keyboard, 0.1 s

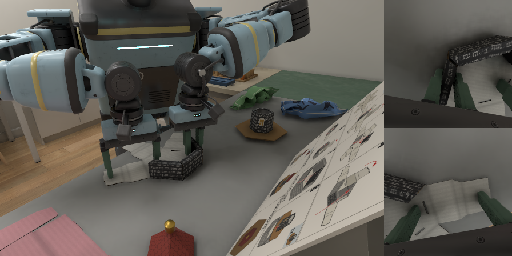R -143 322 456, -2 100 -1, -92 -2 -40, 99. L 0 314 518, -1 100 -1, -92 -1 -39, 20. Base. Camera 337, -1 44 90, 100 1 0

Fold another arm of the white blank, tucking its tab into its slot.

L> w1 x10
